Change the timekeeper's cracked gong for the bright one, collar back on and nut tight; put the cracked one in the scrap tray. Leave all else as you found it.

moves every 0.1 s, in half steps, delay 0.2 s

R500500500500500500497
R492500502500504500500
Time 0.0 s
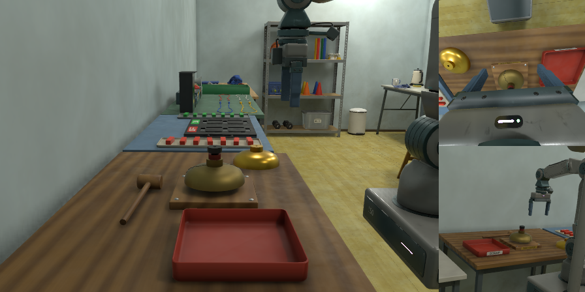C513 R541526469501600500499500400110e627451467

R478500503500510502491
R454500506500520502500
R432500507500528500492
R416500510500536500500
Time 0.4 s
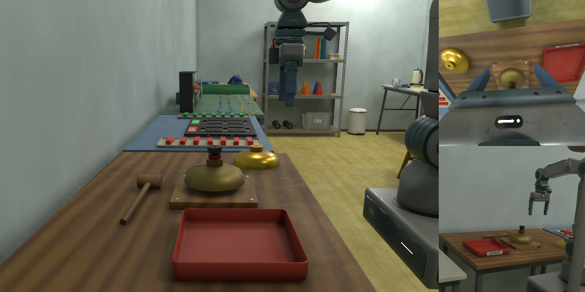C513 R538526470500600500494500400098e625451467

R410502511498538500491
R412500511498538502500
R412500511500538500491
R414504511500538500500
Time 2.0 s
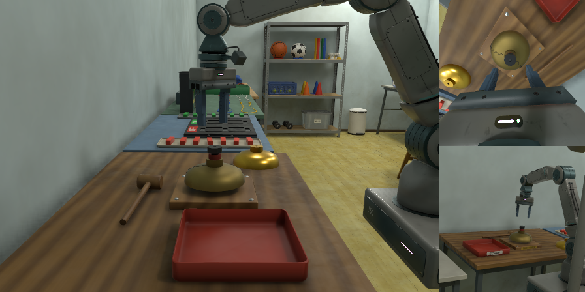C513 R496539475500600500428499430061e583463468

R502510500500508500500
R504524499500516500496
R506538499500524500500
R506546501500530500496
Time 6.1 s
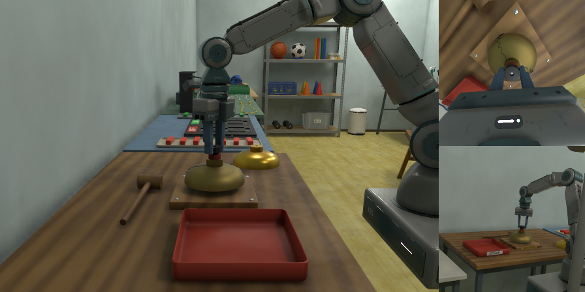C513 R497556475500600500552500586032e580467487

hold
R508498498500498500500
hold
hold
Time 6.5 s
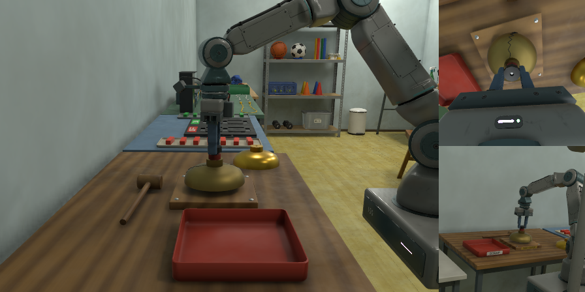C513 R497556475500600500516500599032e579468490

R508498498500502500513
hold
hold
hold
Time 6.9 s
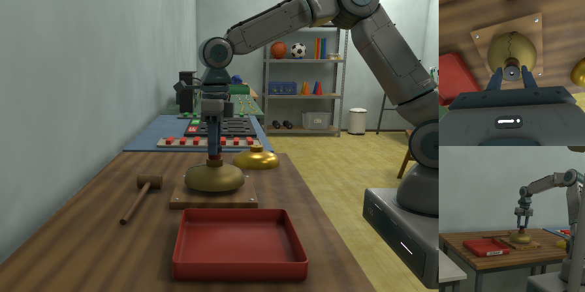C513 R498556474500600500516500599045e579468490

R500502500500524500500
R500500500500564500500
R500500498500596500500
R498498500498610500500
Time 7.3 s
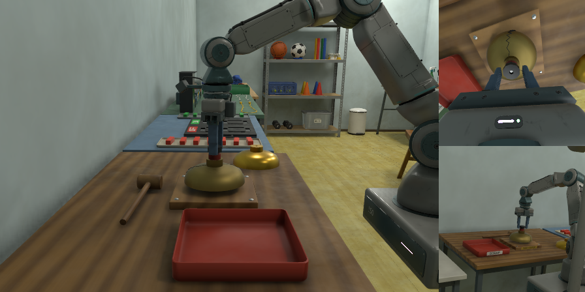C513 R498556475500600500527500596045e580467490

R498498500498612500500
R500500500498612500500
R500500498500610500500
R500500500500610500500
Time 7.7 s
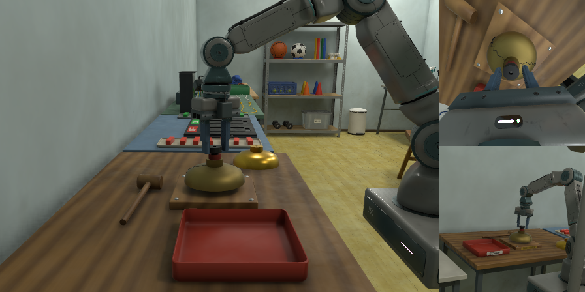C513 R498556475500600500586500551045e580466485

R500500500498610500500
R500500500498610500500
R500500500498610500500
R498500500498612498500
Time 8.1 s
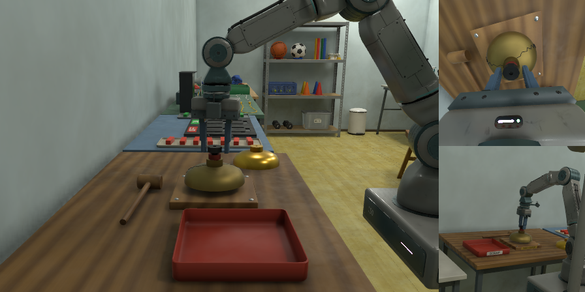C513 R498556474499600500597501475045e580465479

R500500500498612498500
R500500500500610500500
R500500500500610500500
R500498500498610500500
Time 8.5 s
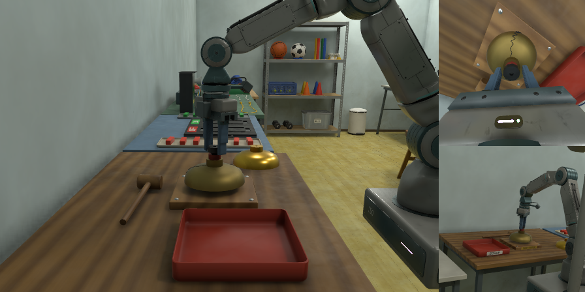C513 R498556474500600500550500414045e580465475

R500500500498610500500
R500500500498610500500
R500500500498612498500
R498500500498612498500
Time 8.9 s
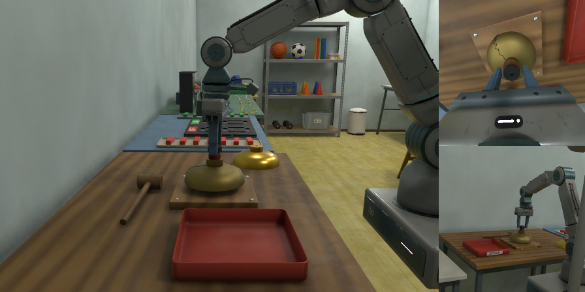C513 R498556474499600500475500403045e580464471

R500500500500610500500
R500500500500610500500
R500500500498610500500
R498500500498610500500
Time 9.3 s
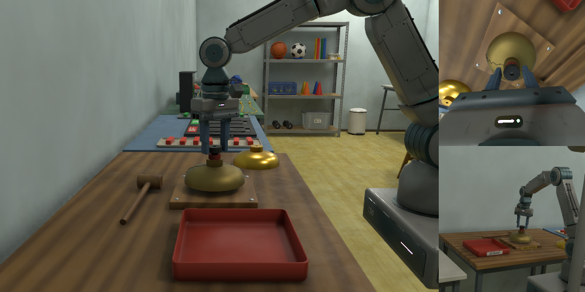C513 R498556474500600500414500449045e579464466

R500500500498612500500
R500500500500612500500
R500500500500610500500
R500500498498610500500
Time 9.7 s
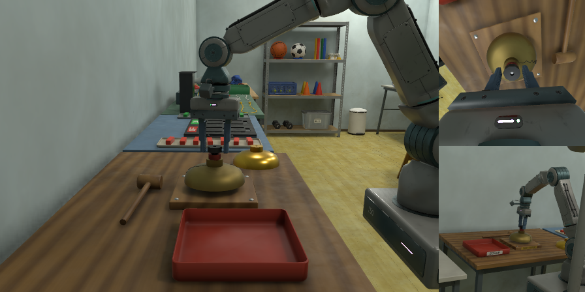C513 R498556474499600500403499525045e579465462

R500500500498588500500
R500500502500546500500
hold
hold
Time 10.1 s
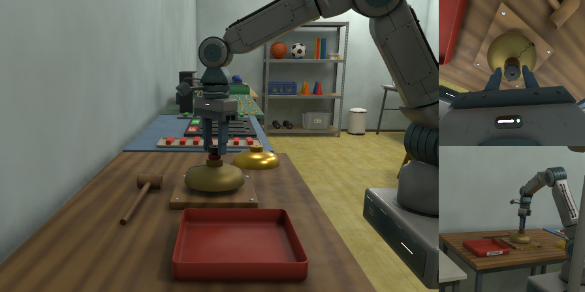C513 R498556474499600500440500580045e579466458

R500500500500500500460
R500500500500500500460
R500500500500500500460
R500500500500498500490
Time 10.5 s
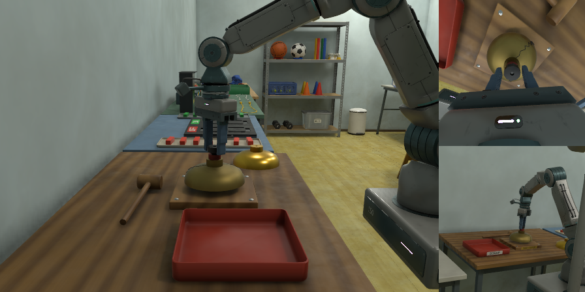C513 R498556475499600501442499581033e578466457

R500500500500476500490
R500500500500434500490
R500500500500402500500
R500500500502390500500
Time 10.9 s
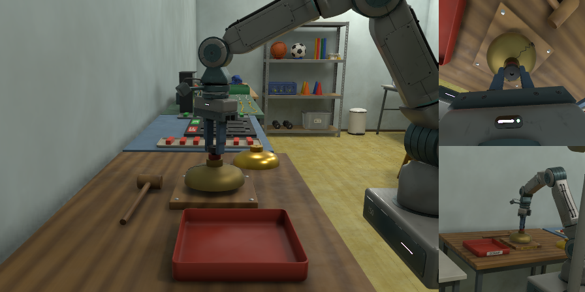C513 R498556475499600500433499574032e578466458

R500500500502390500500
R500500500502390500500
R500500500502390500500
R500500500502388502500
